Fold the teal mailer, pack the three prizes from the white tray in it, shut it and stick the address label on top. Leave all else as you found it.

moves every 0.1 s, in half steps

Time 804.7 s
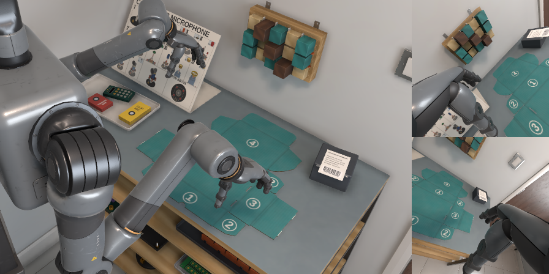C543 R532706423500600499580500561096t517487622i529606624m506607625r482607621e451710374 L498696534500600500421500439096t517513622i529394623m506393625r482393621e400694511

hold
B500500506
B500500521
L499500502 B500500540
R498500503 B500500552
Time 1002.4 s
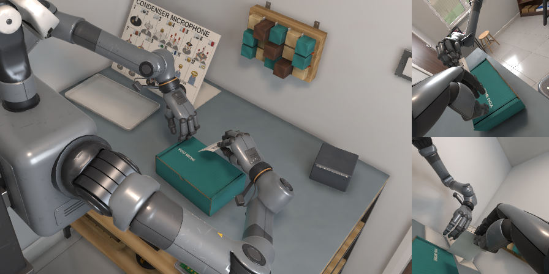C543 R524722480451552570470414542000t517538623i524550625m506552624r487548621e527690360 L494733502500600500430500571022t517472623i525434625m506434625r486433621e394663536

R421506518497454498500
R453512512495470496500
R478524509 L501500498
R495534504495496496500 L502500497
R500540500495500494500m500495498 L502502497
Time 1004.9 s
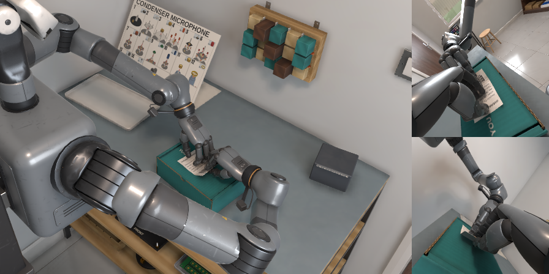C543 R519742477452573548448432552000t516533624i524548624m506548622r487550620e531689370 L506746490501600500429501570021t517472623i525434624m506436624r486433621e409670532

Rt500498499i501509502m500506501r500504500 Li500499501
Rt501493499i501514501m500511501r499511500 Lm500493502
Rt501492499i501515500m500515502r499509500 Li500501500
Rt501493499i501511500m500519504r499509500
Ri500505499m500523506r500505501
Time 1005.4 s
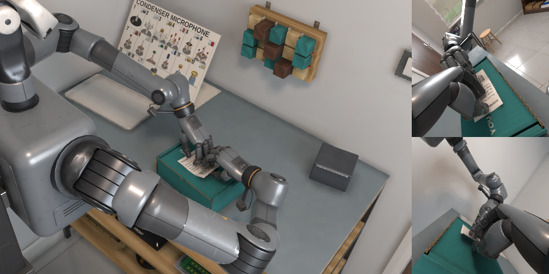C543 R519743477452573548448432552014t516526623i525563625m506551619r486561620e531689370 L506746490501600500429501570020t517471624i525434625m506435625r486433621e408670532

R499496502t501497500m500524507 Lt500503500m500493501
Rm500525507 Lm500492501
R496494505495498494500t501499500m500524506 Lt499505501
R495496506483498482500t501500500m500523506
R498494503480498480500m500522506 Lt498507501m500490501
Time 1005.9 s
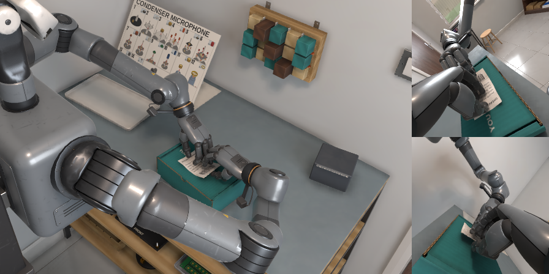C543 R520742477458580543444439556019t517526623i525563624m506560621r486563621e531687370 L506746491501600499428502570017t518468623i525433625m506438624r486433621e408671532

R501496498485498486500m500522506 Lt498508502m500488502
R506496495t500501500m500522506 Lt498509502m500487502
R513496490t499504500m500520505 L502512494t498509502
R523492480t499505500m500516504
R533486470498500499500m500510502e502474484
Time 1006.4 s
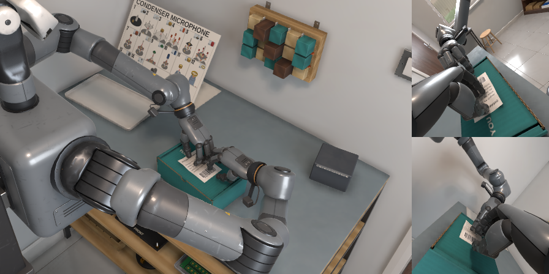C543 R524741471461583540441444558026t517529623i525563624m506580628r486563621e532682367 L507746490501600499429501570025t517473624i525434624m506429625r486433621e409671532

R532486471m500501501
R519492485m500487498 Lt499506501m500497501
Rm500483497 Lt500497500i500501500m500500499
Rm500486496 Lt501490498i500504499m500503499
Rm500493498 Lt502485495i499507498m500505498
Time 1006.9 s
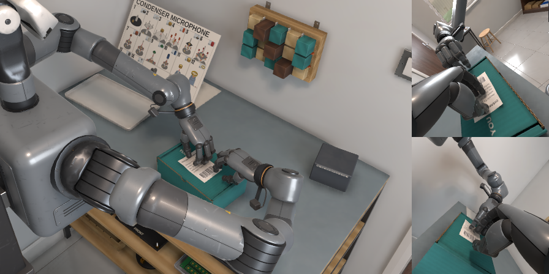C543 R528739468461583540441444559017t517530623i525563624m506565625r486563621e533678365 L507746490500600500429500570022t517471624i525436624m506429624r486433621e409670532

Rm500497499 Lt501486496m500505499
R503502500 Lt500504501i500496501m500504501
R503502500 Lt499511503m500503502
R502502501 Lt499513503i501493502
Lt499511502i500495501m500500502
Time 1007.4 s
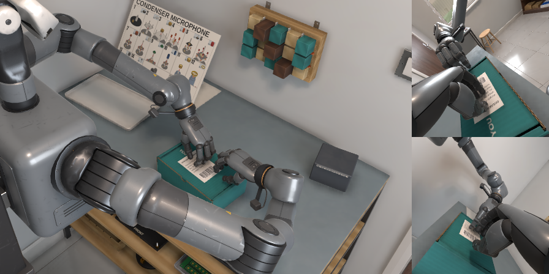C543 R528739468461583540441444559016t517530623i525563624m506563625r486563621e533679365 L507746490501600500429501571017t517468623i525434625m506435624r486433621e409670532

Lt499510502
Lt499510502
R506498495 L495508504i500501500m500499501
R536486462497500498500 L497492500t499509501i500502500
R566472430492500494500 L504476495m500498501
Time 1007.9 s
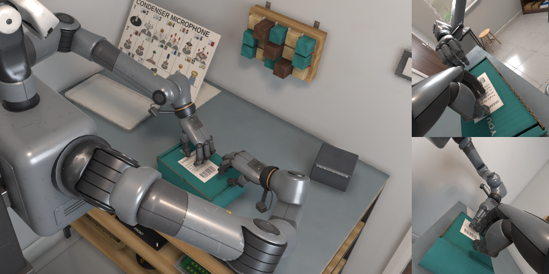C543 R533737463462584538440446560016t517530623i525563624m506563625r486563621e533677364 L507745490500600500429500571027t516477624i525433625m506435625r486433621e409670532

R571462416492502491500 L519466482t499500500m500499500
R559456416490506490500 L530472467t500495499
R539448422486520489500 L537488461m500500499
R522446431486530489500 L539504462t501496499
R507464458490522493500 L529518472
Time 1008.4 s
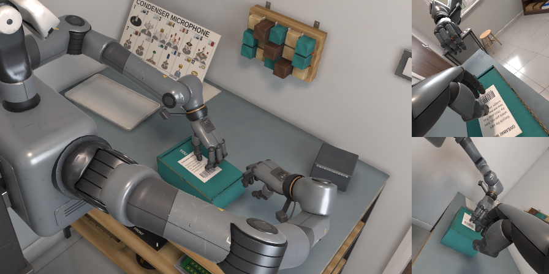C543 R545725442476591533446459574016t517530623i525563624m506563625r486563621e527657349 L516741481500600500429500571023t517474623i525434625m506434625r486433621e417670529

L515526484
L508530493e510506493
L506528499e506506495
L502516501
L497506500
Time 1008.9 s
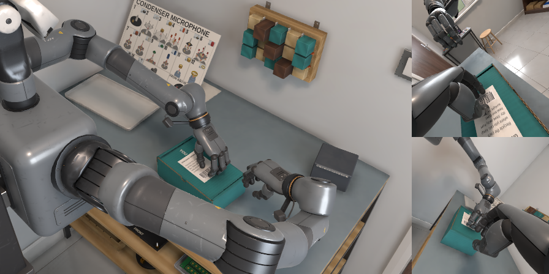C543 R545724442477592533447460575016t517530623i525563624m506563625r486563621e526654347 L517746479500600500429500571023t517473623i525434625m506434624r486433621e421672526

L496488502
L492464507t500499501
L482446517498500499500
R498498499 L463442525497500498500
L435442543495498494500
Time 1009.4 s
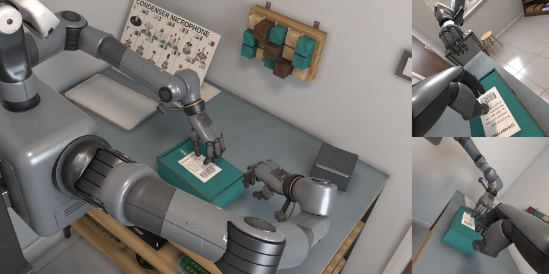C543 R546724442477591533447460575016t517530623i525563624m506563625r486563621e526654347 L512735483502600499429502570022t517472624i525434625m506434625r486433621e415667530

L410446562493496492500e385464538
L400460569492494491500
L402472569490492490500
L405484566488490489500
L405490566488488489500
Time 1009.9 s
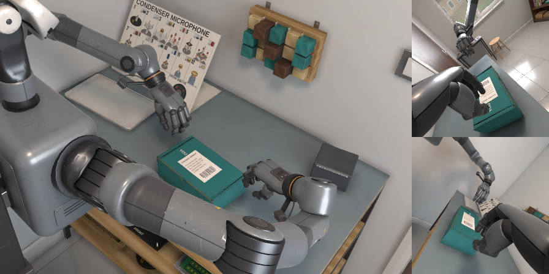C543 R545724442477591533447460575016t517530623i525563624m506563625r486563621e526654347 L486726501513599491425516564022t517472624i525434625m506434625r486433621e381661536

Re500498500 L405494566487486488500e379480478
L409496564487484488500e393478472
L441498541492488491500e436484479
Le479492491
hold
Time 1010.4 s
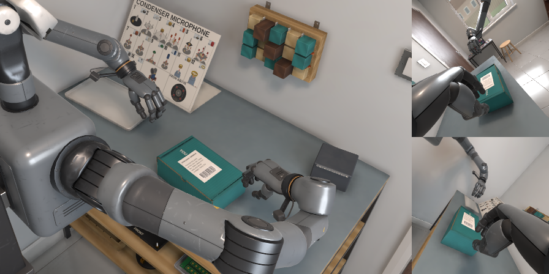C543 R545724442477592533447460575016t517530623i525563624m506563625r486563621e526654347 L471725512522596485421527555022t517472624i525434625m506434625r486433621e359657531

hold
hold
hold
R497498500 L494500501
R497498500 L496500499
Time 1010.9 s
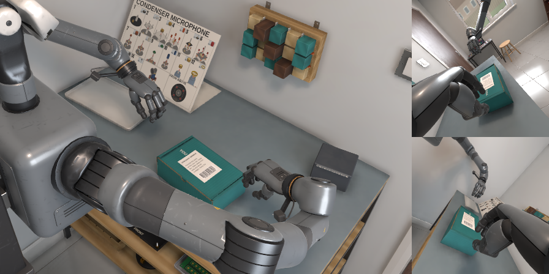C543 R545724442477592533447460575016t517530623i525563624m506563625r486563621e525654347 L471725512522597485421526555022t517472624i525434625m506434625r486433621e359657531

R498498499
hold
hold
hold
hold
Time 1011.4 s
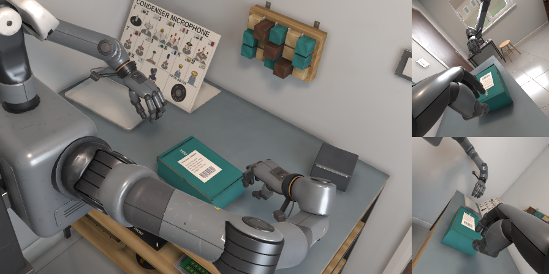C543 R545724442477592533447460575016t517530623i525563624m506563625r486563621e525654347 L471725512521597485421526555022t517472624i525434625m506434625r486433621e359657531

hold
hold
hold
hold
hold
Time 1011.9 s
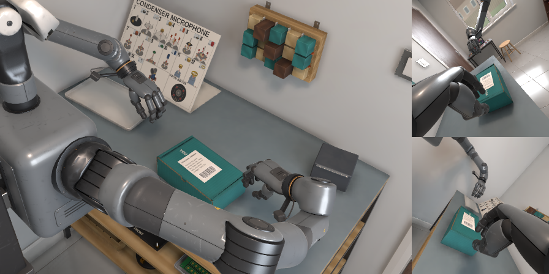C543 R545724442477592533447460575016t517530623i525563624m506563625r486563621e525654347 L471725512521597485421526555022t517472624i525434625m506434625r486433621e359657531

done
